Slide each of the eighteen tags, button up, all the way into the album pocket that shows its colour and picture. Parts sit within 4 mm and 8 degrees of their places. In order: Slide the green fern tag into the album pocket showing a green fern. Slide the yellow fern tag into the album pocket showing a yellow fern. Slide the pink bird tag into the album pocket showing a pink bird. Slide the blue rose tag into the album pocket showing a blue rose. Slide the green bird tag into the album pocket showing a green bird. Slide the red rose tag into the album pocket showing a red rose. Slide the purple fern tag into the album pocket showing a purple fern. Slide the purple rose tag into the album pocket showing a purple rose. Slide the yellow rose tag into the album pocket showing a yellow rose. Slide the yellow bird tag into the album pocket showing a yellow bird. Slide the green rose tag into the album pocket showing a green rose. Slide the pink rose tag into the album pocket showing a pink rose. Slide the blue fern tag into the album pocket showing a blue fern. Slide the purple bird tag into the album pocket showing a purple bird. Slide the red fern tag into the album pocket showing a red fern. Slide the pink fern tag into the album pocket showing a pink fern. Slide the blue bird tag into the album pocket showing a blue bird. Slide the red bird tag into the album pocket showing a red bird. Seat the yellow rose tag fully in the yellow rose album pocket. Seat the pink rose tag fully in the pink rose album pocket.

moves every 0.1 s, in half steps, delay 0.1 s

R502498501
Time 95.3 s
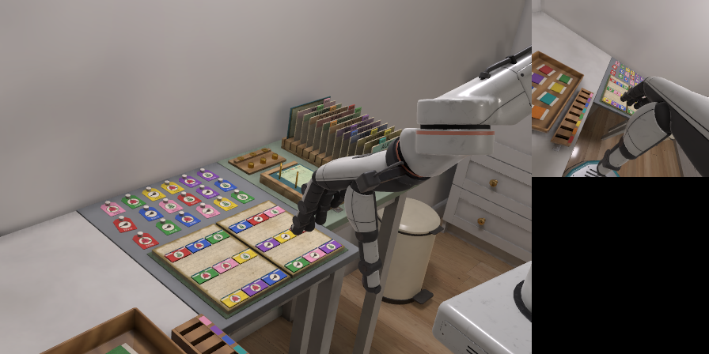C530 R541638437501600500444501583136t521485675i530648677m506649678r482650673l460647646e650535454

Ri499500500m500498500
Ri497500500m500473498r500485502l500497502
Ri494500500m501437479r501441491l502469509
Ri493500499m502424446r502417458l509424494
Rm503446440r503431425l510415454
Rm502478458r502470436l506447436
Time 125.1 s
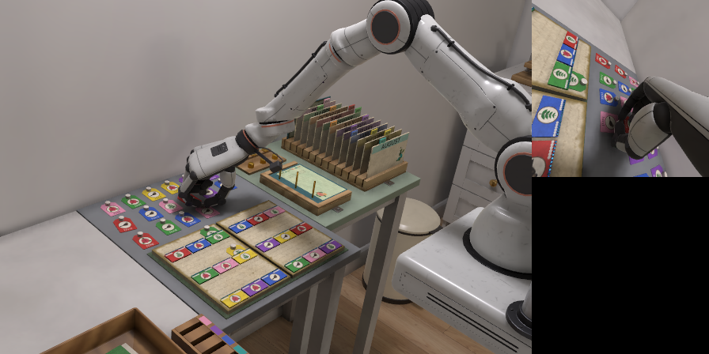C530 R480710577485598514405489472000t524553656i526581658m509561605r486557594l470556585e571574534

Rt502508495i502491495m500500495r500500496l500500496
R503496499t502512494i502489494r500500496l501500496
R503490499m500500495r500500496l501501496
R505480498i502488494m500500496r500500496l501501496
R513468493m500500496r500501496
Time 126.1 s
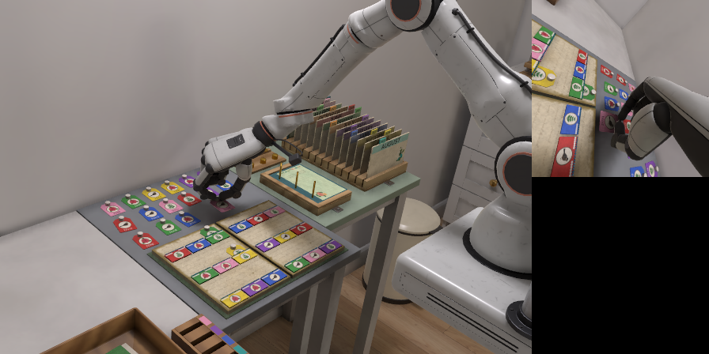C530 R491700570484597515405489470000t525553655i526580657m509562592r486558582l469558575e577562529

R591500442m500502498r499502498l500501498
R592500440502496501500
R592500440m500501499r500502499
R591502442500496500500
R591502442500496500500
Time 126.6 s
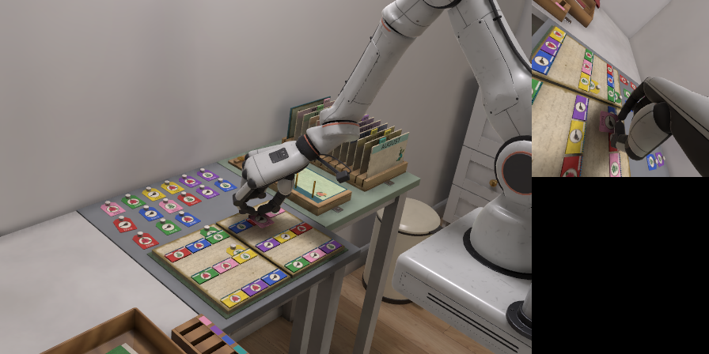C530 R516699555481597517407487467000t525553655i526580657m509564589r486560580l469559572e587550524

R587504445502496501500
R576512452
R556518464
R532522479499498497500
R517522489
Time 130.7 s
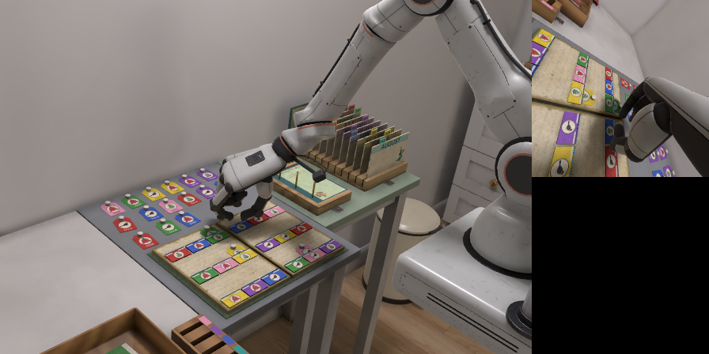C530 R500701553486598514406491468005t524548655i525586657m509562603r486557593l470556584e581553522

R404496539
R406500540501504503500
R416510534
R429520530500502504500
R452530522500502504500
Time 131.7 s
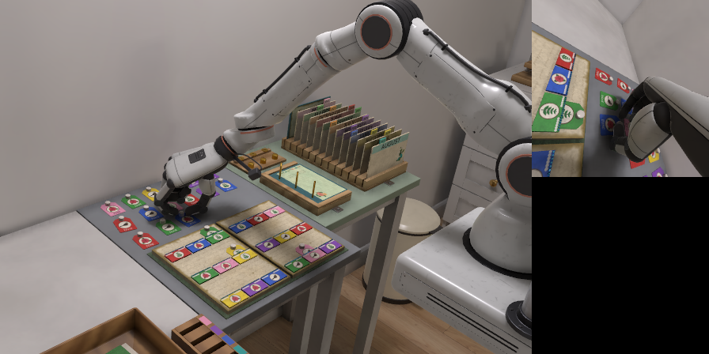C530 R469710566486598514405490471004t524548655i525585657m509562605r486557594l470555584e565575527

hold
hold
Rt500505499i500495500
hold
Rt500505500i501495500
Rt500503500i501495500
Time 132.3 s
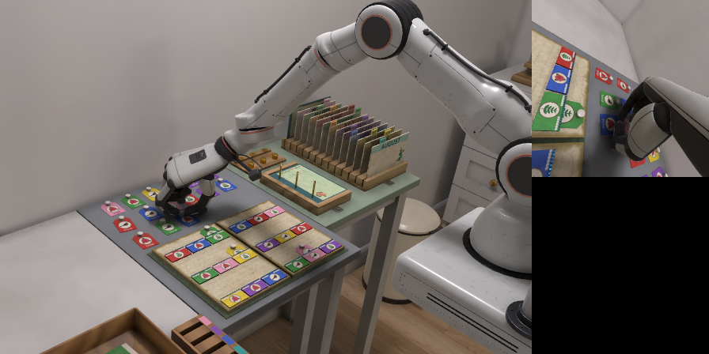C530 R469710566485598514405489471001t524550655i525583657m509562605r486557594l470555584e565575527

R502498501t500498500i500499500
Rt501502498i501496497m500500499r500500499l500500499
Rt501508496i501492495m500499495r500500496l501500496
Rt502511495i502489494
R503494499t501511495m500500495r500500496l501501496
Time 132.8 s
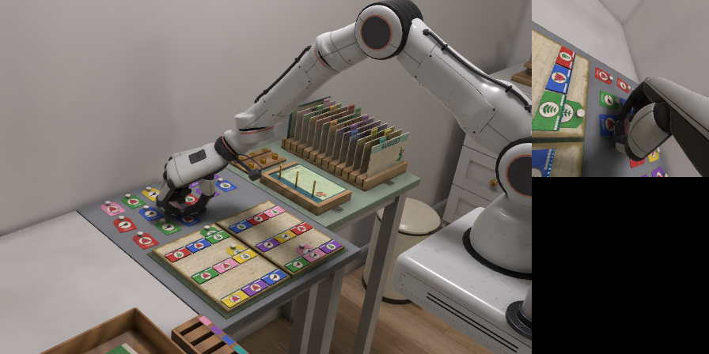C530 R469710566485598514405490471000t524552654i526579657m509562603r486557592l470555583e565575528

R503488499t501512495i502488494m500500495r500500496l501501496
R503478495r500500496
R501466489502502501500t502513494m500500496r500501496l500501497
R502460476504504502500m500500496r500501496l500501497
R506462455503504504500
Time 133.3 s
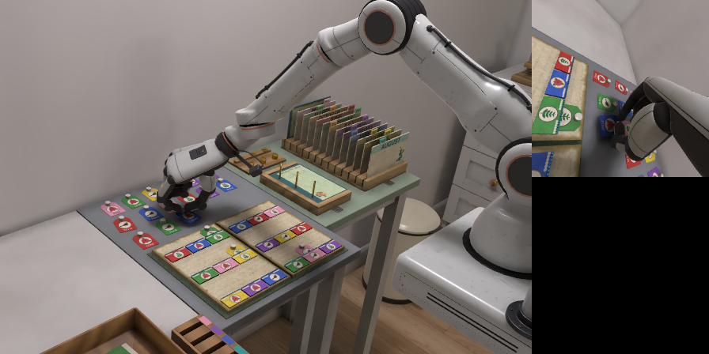C530 R469706565485598514405489472000t524552655i526579657m509562596r486557586l470557577e566572526

R508470436503504504500m500501496r499501496l500501497
R505484423504504505500
R506502426504504505500
R506514442504504502500m500501498r500502499l500501499
R506520464502502501500
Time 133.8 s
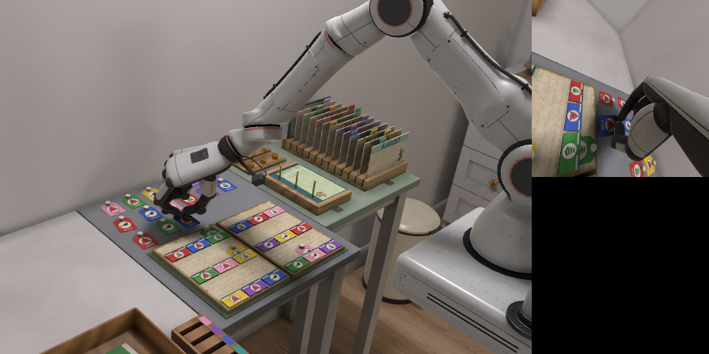C530 R470700548482597519404486476000t524552655i526579657m509563590r486558581l469558573e567561516

R503520481
R504514493r499502499
hold
hold
hold
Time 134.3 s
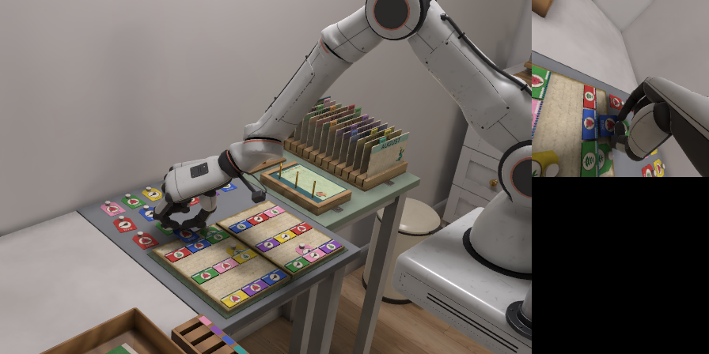C530 R470705543482596520404487476000t524552655i526579657m509564589r485561580l469559572e565562514

hold
R500502500500508496500
R499506497502514492500
R503504495501510494500
R508500493
R514498492
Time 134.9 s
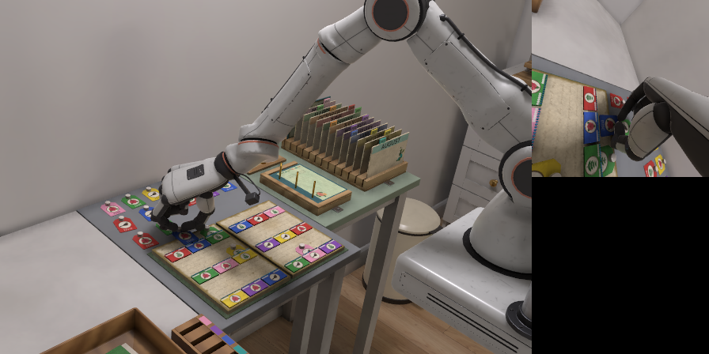C530 R470706543486597521402490482000t524552655i526579657m509564589r485561580l469559572e564562512

R514498487498500499500
R516498484497500496500
R518500484497500496500
R516500488496500498500
R512498491496500498500
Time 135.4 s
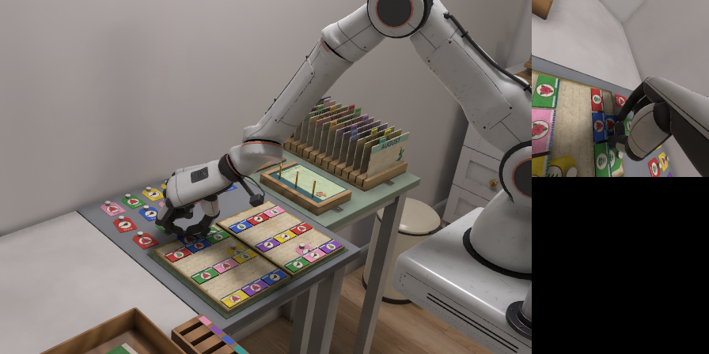C530 R474706539489597520402492483000t524552655i526579657m509564589r485561580l469559572e565560511

R508498493
R507498495
R505500498498500499500
hold
hold
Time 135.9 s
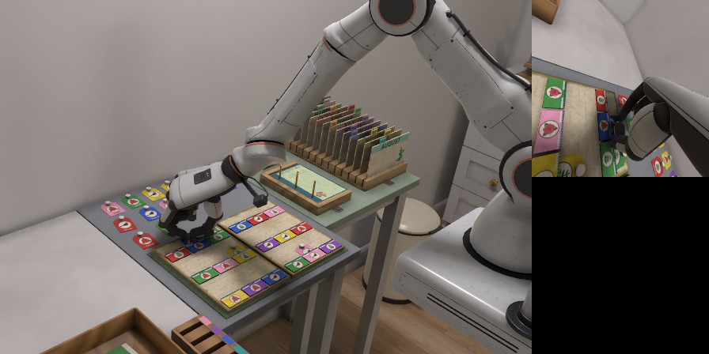C530 R476706538490598518402493483000t524552655i526579657m509564589r485561580l469559572e565559510

hold
R503496499t502510495i502492496
Rt501503499i501497499
R503494499t500499500i500501500
R502494501
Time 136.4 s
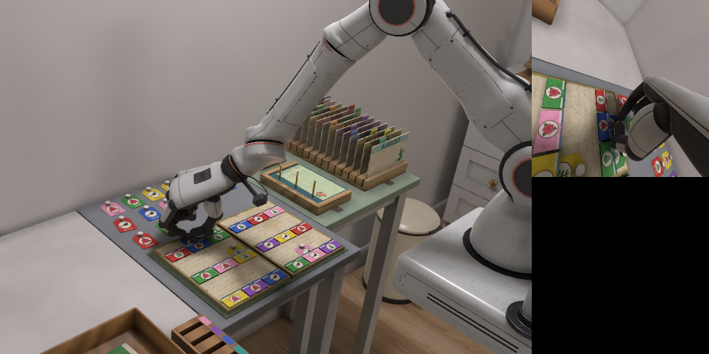C530 R476706538490598517402493483000t524552655i526579657m509564589r485561580l469559572e565559510

R498488504t499497500i499503500
R495480509500498500500t500496500i499506500m500499505r500498503l501498503
R484476521500496500500t500498500i499505500m500499508r501496505l500499505
R471480537499492502500m500499508r500497509l501496505
R456488551498490504500m499500509r500499506l501498507
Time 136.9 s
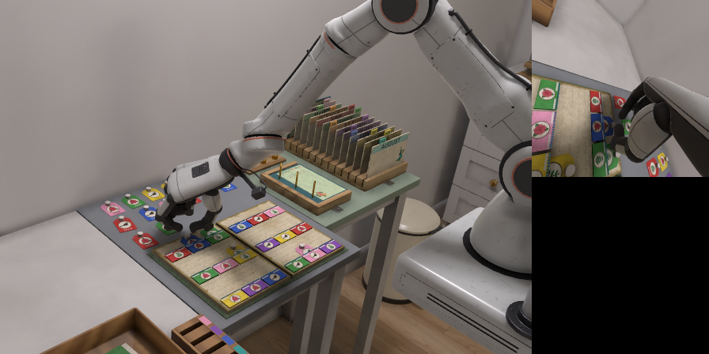C530 R474703540490598518402493482004t524548655i525585657m509562593r486559583l469558575e566558511

R450496562496490503500m499500508r500500504l500500505
R452510558496492503500m500499505r500500503l501500505
R464524546498492504500m500500503r500500503
R478530529500494504500m500500502r500500503l501500502
R490528515500496504500r500500503l500500501
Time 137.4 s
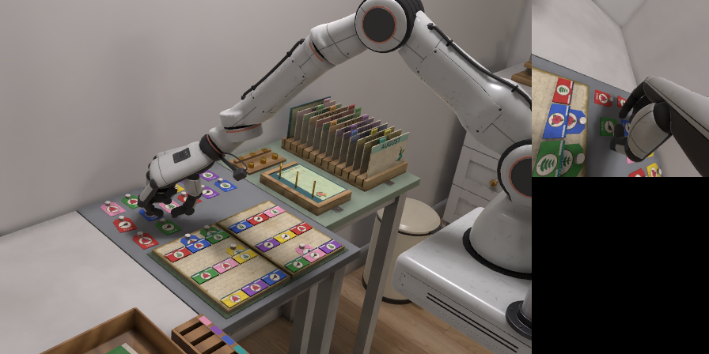C530 R461705554487598514404491473004t524548655i525586657m509561604r486557591l470555583e562571520

R497522505
R499514502
hold
hold
hold
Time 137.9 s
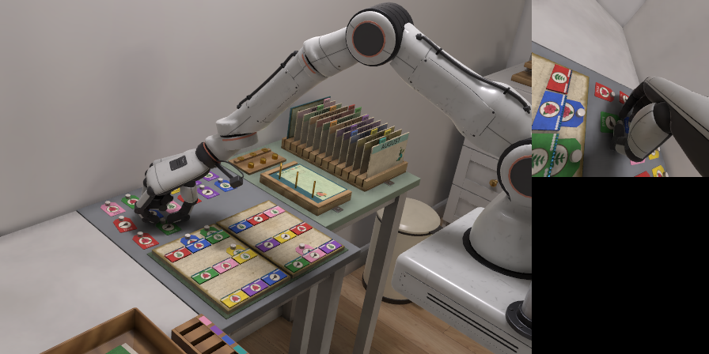C530 R459710556485598513405490472004t524548655i525586657m509561605r486557594l470555584e560577522

hold
Rt500503499i500496499
Rt500505499i501494499
hold
Rt500503500i500495500
Rt500502500i500495500
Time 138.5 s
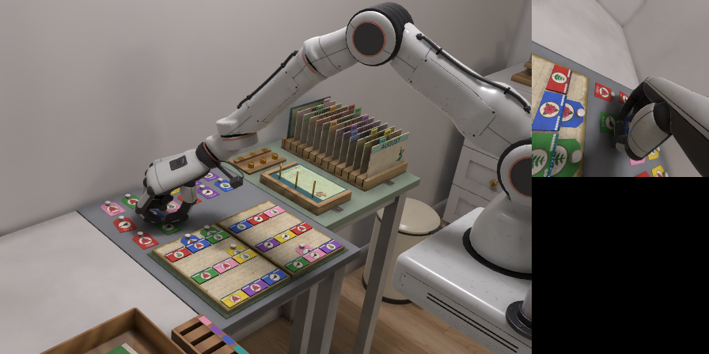C530 R459710556485598514405489472000t524552654i526582657m509561605r486557594l470555584e560577522

R501498498t501500499i501498499r500500499
Rt501505497i501494496m500501497r500501496l501501497
Rt502510494i502490493m500500495r500500496l501501496
R502496501r500500496
R504490500t501512495i502488494m500500495r500500496l501501496
R505482498m500500496r500500496
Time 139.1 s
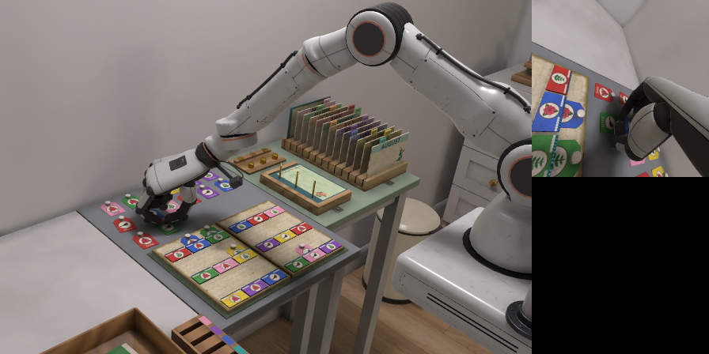C530 R459710556485598514405490472000t524552654i526580657m509562601r486557590l470556581e560577522

R514470496m500500496r500501496l500501497
R524460493m500500496r500501496l500501497
R544460485502498501500
R564466478m500500496r499501496l500501497
R582480471502498501500m500501496l500501497
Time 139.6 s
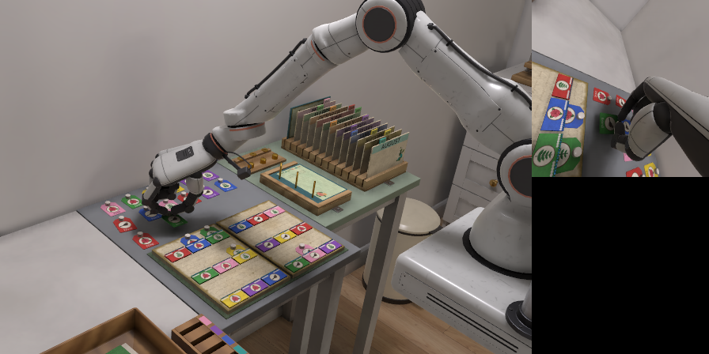C530 R464702554484598514405489471000t524552655i526579657m509562594r486558584l470558576e564568520

R590490469502498501500
R596498466502498501500m500502498r500502498
R596500466
R595502467500498500500
R595502467502498501500
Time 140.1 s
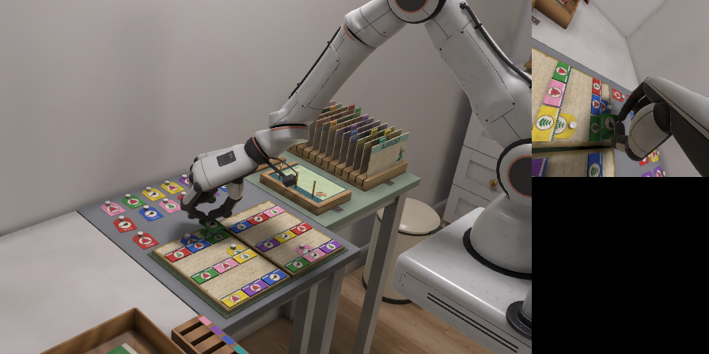C530 R487699546482597516405488470000t524552655i526579657m509564589r486560580l469559573e575554517

R596500466
R594500465501498498500
R594502465500498500500
R591506467500498500500
R578514474
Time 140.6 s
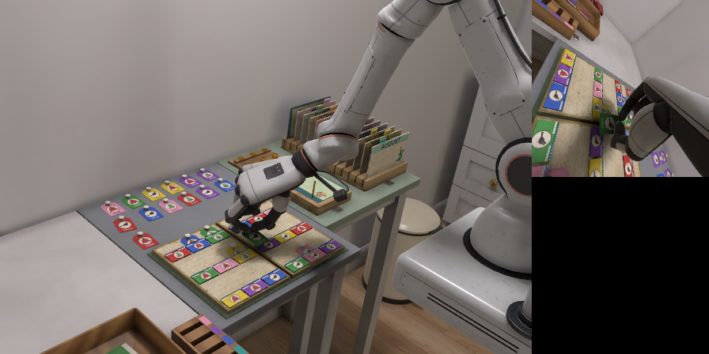C530 R512699537480596518406486468000t524552655i526579657m509564589r486560580l469559573e585546516

R556520480501500498500
R534522489
R517520493
R506512497
hold
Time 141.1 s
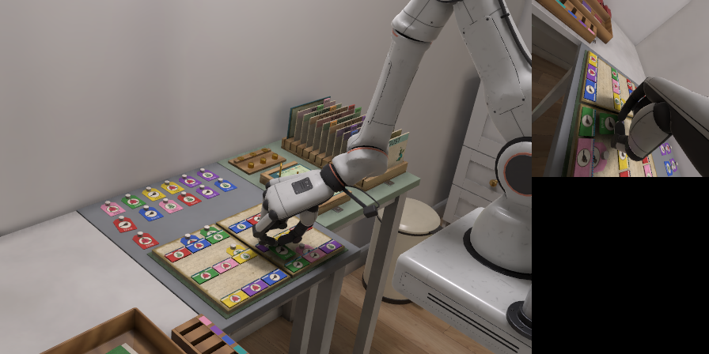C530 R525704533480596519406487468000t524552655i526579657m509564589r486560580l469559573e587546518

hold
hold
R500502500501506494500
R498506499502512488500
R502504496502510492500
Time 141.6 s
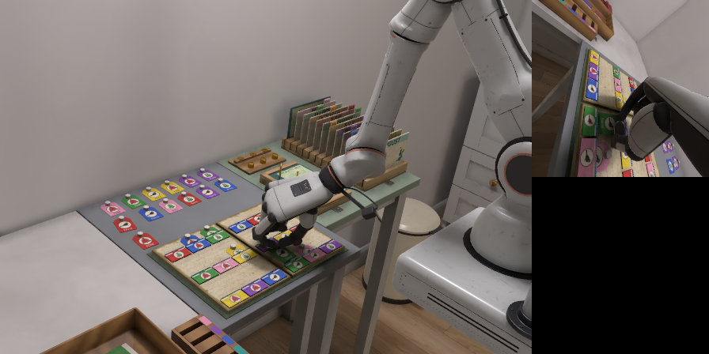C530 R526705533482597519405489469000t524552655i526579657m509564589r486560580l469559573e586546518

R508500493
R513500489500500500500
R514500487499500497500
R517500486497500496500
R518500484496500498500
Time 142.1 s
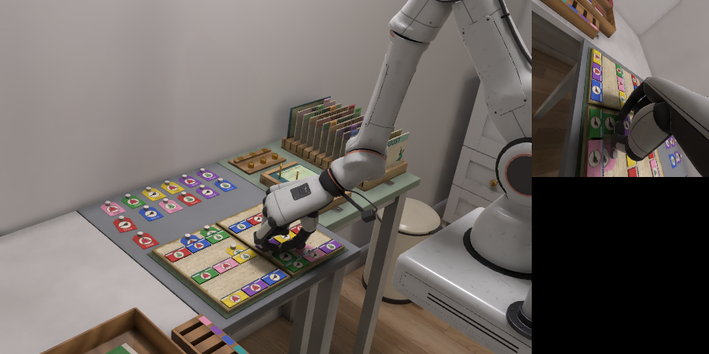C530 R528706531488597520404493473000t524552655i526579657m509564589r486560580l469559573e585545515

R514500487496500498500
R510500490
R508500493498500499500
R507498495498500499500
R503498499
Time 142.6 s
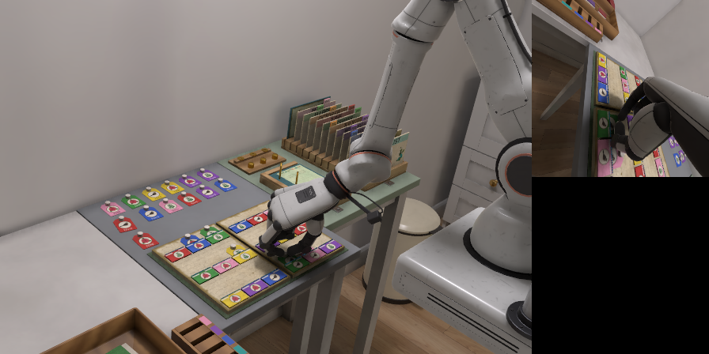C530 R531706527489598518404494474000t524552655i526579657m509564589r486560580l469559573e586544515

hold
hold
hold
Rt501507497i501494497
R503496499t501500500i500499500
Rt500499500i500501500
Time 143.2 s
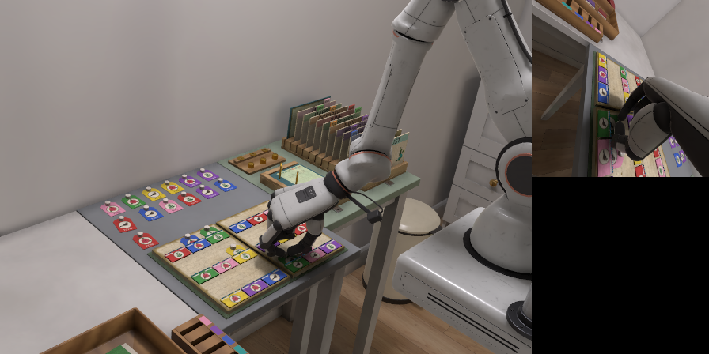C530 R531706527490598517404495474000t524552655i526579657m509564589r486560580l469559573e586544514

R500494500t500498500i500502500
R496488500t500497500i500503500
R487480502t500497500i499505500m500498506r500497504l500500503
R468478505m500497510r500497509l500499505
R445480509m500498511l500498504
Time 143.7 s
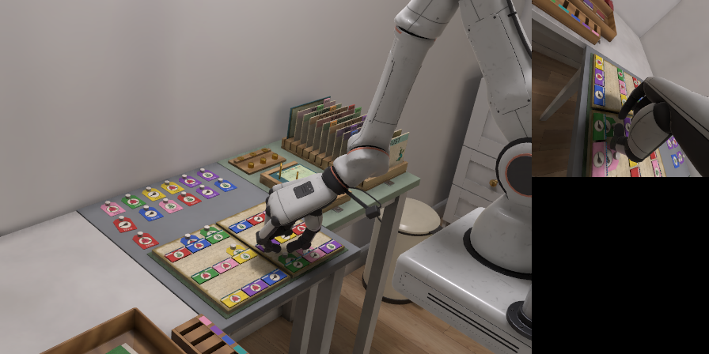C530 R529703528490598517404495474003t524549655i525584657m509563593r486558582l469559574e587542513

R425488512m500498506r500500504l501497507
R413492514499498502500m500500503r500500503
R406494515498498504500m499500503r500500503l500500504
R405496516r500500503l500500503
R405498516498500504500m500501503r500500503l501500502
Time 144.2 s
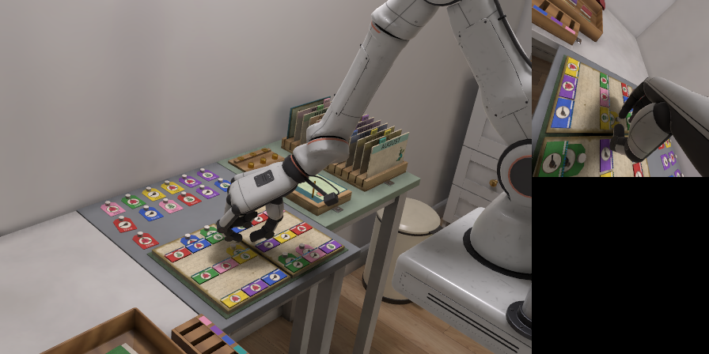C530 R506701531489598516404494473004t524548655i525586657m509560602r486557591l469556583e581545510

R407498516r500500503
R405496516500498504500m500501502
R405496516500498504500
R406496517l500499500
R405496516500498504500
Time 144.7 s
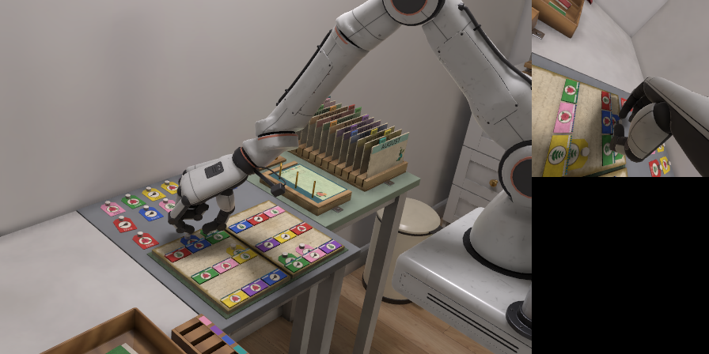C530 R479701536488598515404493472004t524548655i525586657m509561605r486557594l470556584e570555511

R406498515499498506500
R409502517
R416510516
R429520514498500504500
R452530508
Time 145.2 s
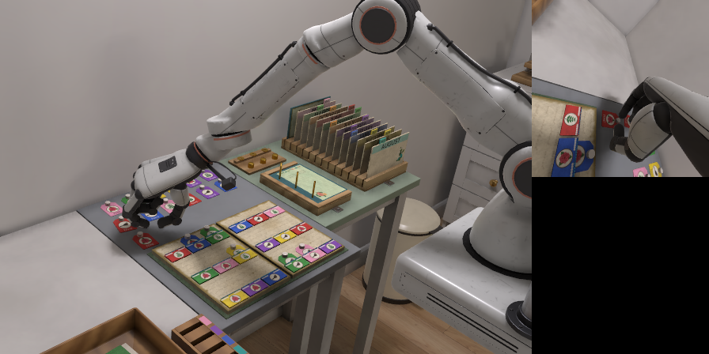C530 R454703540487598514404491472004t524548655i525586657m509561605r486557594l470555584e560568512

R477530505
R492524502
R497514501
R502508501
hold
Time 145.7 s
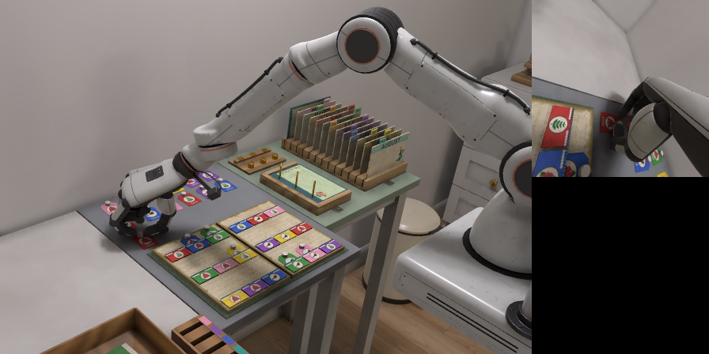C530 R448710541486598513405490472004t524548655i525586657m509561605r486557594l470555584e555578514

hold
hold
Rt500505500i501494500
R500500500
Ri501494499
R503498499t500504499i500494499
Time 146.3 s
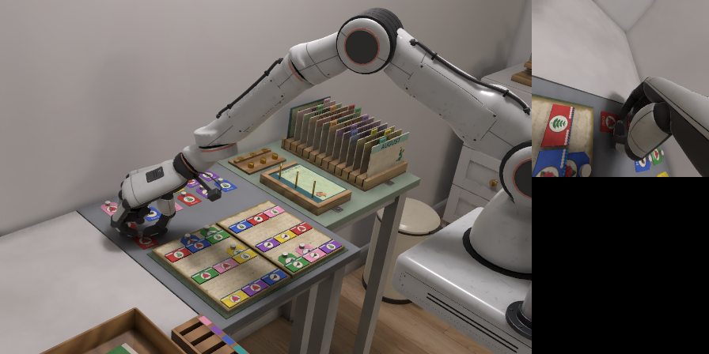C530 R448710541486598514405490472000t524552655i526582657m509561605r486557594l470555584e555578514

Rt500501498i500497498r500500499
Rt501505496i501493496m500501497r500500496l500501497
Rt502510494i502489493m500500495l501501496
Ri502491495r500500496
Ri502490495m500500495r500500496l501501496
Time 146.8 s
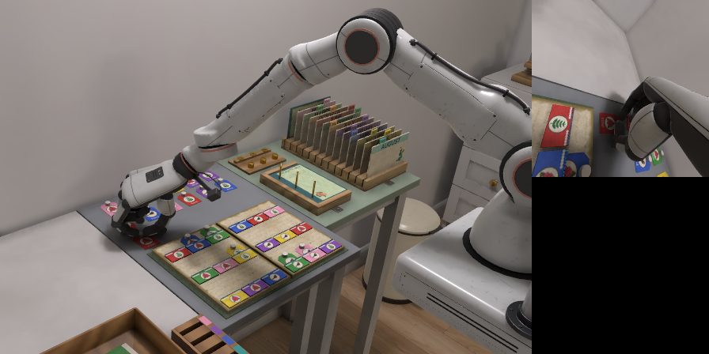C530 R448710541485598514405490472000t524552654i526579656m509562602r486557591l470556582e555578514

Rt502511495m500500496r500500496
R504492500m500500496r500501496l501501497
R506484501m500500496r500501496l500501497
R511468504502498501500t501509496i501492496m500500496r500501496l500501497
R524458506t501506498i501495498m500500496r499501496l500501497
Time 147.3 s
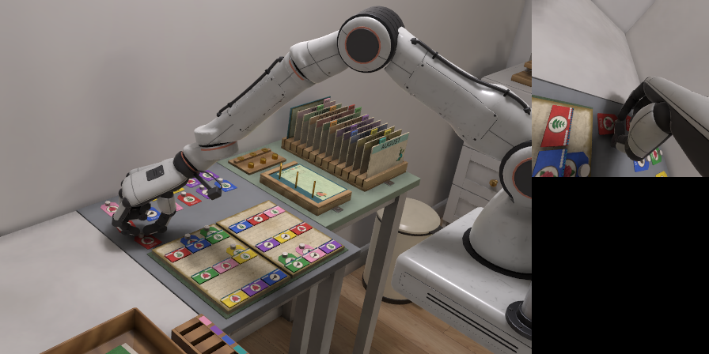C530 R449709541486598513405490472000t524552654i526579656m509562595r486558585l470558576e555577514

R546456516t501505498i501496498m500501496r499501497l500501497
R569466524501500503500r499502498
R587480529501498503500t501506497i501495497m500502498r500502498l500501499
R596490532t501507496i501493496
R598498533500498500500t501508496i501492496r500502499
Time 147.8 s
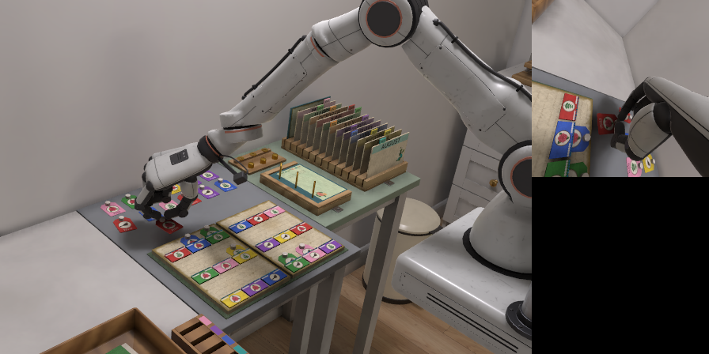C530 R460700545483597515405488471000t524553654i526579657m509563590r486559580l469559573e564564516

R603500533503498499500t501510495i501491495
R601500532503498499500t502511495i502490495
R600500534500498500500
R602502535500498500500t502512494i502489494
R601502532501498498500
